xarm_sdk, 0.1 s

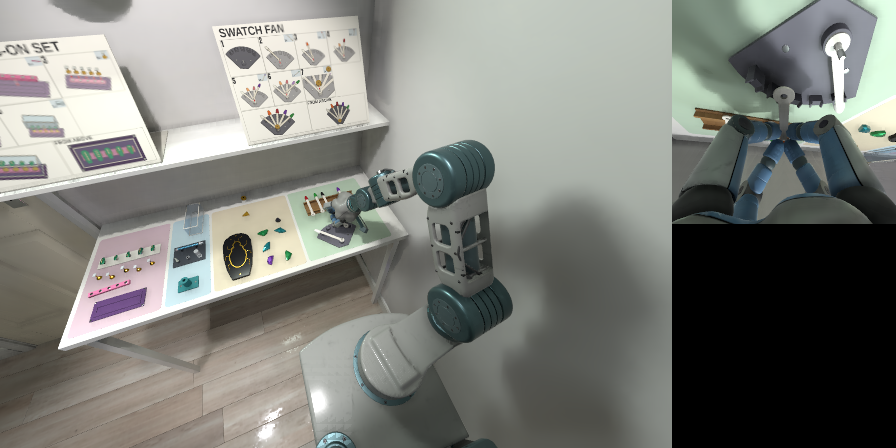R 591 -37 66, 59 25 -77, 22 87 45, 10, tips 0 -17 156, 17 0 155, 0 12 153, -12 0 153. Base. Camera 12 139 727, 61 -19 -77, -30 -95 0
arm.set_servo_cartesian([591.0, -36.7, 66.1, 149.7, 27.1, 150.7])
arm.set_gripper_position(53)
arm.move_thumb(0.0, -17.4, 155.8)
arm.move_index(16.9, 0.0, 155.4)
arm.move_middle(0.0, 11.6, 153.1)
arm.move_ring(-11.7, 0.0, 153.2)
base.move(0.0, 0.0, 0.0)

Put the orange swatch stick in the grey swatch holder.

arm.set_servo_cartesian([561.4, -12.6, 62.0, 149.4, 26.8, 152.6])
arm.set_gripper_position(45)
arm.move_thumb(0.0, -14.0, 154.3)
arm.move_index(12.5, -1.0, 153.4)
arm.move_middle(0.0, 12.7, 153.2)
arm.move_ring(-12.8, 0.0, 153.2)
